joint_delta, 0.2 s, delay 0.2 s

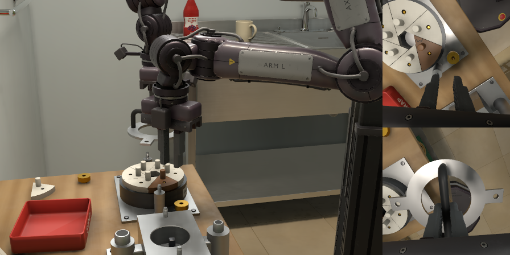R joints 73 12 -102 87 -73 -16 -16, 408 1 140, 0 0 -100, 0 -100 0, 11. L joints -24 9 -11 120 44 -96 41, 314 238 122, 0 0 -100, -94 33 0, 21. Torso joints 859. Base. Camera 108 1095 490, 18 -93 -32, -98 -19 0

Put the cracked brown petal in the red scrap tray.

R501500501501498500502489 L499499501500500501498500 B500500413
